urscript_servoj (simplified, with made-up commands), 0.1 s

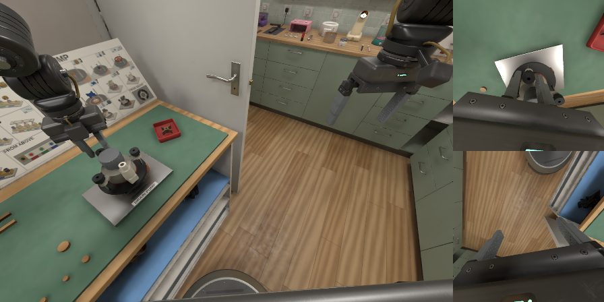R joints -29 140 53 117 -77 42 157, 425 -318 1125, 0 0 -100, 0 100 0, 110. L joints 130 44 -123 114 -75 23 1, 477 338 1002, 0 0 -100, 45 -89 0, 31. Torso joints 665. Camera 129 -5 1360, 67 -4 -74, -6 -100 0
right: servoj([-0.5040, 2.4480, 0.9200, 2.0449, -1.3380, 0.7328, 2.7419])
right: rq_move(0)
left: servoj([2.2650, 0.7677, -2.1545, 1.9839, -1.3144, 0.4083, 0.0244])
left: rq_move(184)
set_torso([0.665])

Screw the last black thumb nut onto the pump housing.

right: servoj([-0.5021, 2.4474, 0.9197, 2.0443, -1.3394, 0.7343, 2.7401])
left: servoj([2.2838, 0.7559, -2.1852, 1.9854, -1.2904, 0.4166, 0.5800])
